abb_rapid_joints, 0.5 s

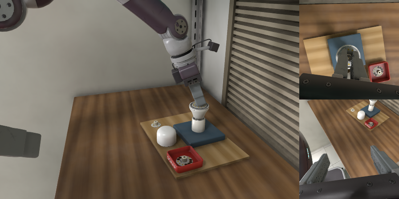R joints 0 -16 22 146 85 48 26, 278 -9 267, 24 74 -63, 97 -20 13, 94. L joints 24 51 2 75 14 32 145, 601 409 132, 35 0 -94, 0 -100 0, 13. Torso joints 750. Camera 482 -258 434, -4 91 -41, 100 2 -4
T_ROB_R: MoveAbsJ [-0.4,-15.8,22.1,146.5,84.7,48.4,26.1], vmax, fine, tool0;
T_ROB_R: g_MoveTo 94.0;
T_ROB_L: MoveAbsJ [24.1,51.4,2.5,75.1,14.4,32.5,144.8], vmax, fine, tool0;
T_ROB_L: g_MoveTo 12.5;
Set_torso [749.8];

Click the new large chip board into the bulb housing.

T_ROB_R: MoveAbsJ [-0.4,-15.7,22.1,146.4,84.7,48.4,26.1], vmax, fine, tool0;
T_ROB_L: MoveAbsJ [24.2,52.1,2.8,74.8,14.7,31.8,144.4], vmax, fine, tool0;
T_ROB_L: g_MoveTo 0.1;
